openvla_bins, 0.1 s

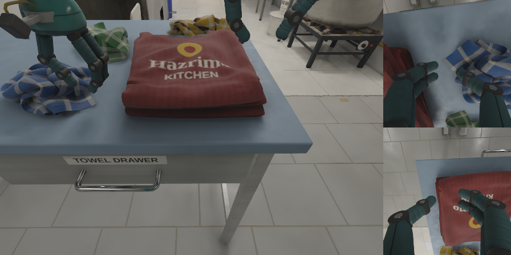R 100 -139 262, 0 71 71, -100 2 -1, 40, tips 0 -29 145, 12 28 146, -12 28 147. L -210 -90 362, -1 72 70, -99 -11 11, 32, tips 0 25 146, 12 -24 147, -12 -24 147. Base. Head 0 45. Camera 1046, 0 -71 -70

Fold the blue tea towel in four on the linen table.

128 128 128 128 128 128 80 128 128 128 128 128 128 128 128 128 127 132 132 128 128 128 64 128 128 128 128 128 128 128 128 128 128 128 128 128 128
